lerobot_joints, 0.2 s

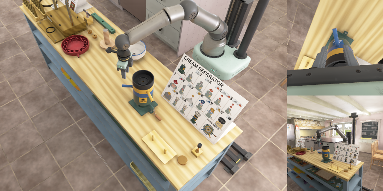R joints 4 45 -10 64 7 72 42, 679 -103 1073, 0 0 -100, -82 -57 0, 38. Torso joints 578. Base. Camera 1159 660 2049, -38 -47 -80, -78 62 0
{"j1.pos": 4.0, "j2.pos": 44.8, "j3.pos": -9.7, "j4.pos": 63.6, "j5.pos": 7.1, "j6.pos": 72.0, "j7.pos": 42.2, "grip.pos": 34, "t1.pos": 577.7, "forward.pos": 0.0, "left.pos": 0.0, "turn_left.pos": 0.0}

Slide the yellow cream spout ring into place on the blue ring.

{"j1.pos": 0.0, "j2.pos": 41.6, "j3.pos": -11.6, "j4.pos": 65.5, "j5.pos": 8.0, "j6.pos": 73.6, "j7.pos": 52.6, "grip.pos": 34, "t1.pos": 577.6, "forward.pos": 0.1, "left.pos": -0.2, "turn_left.pos": 0.0}
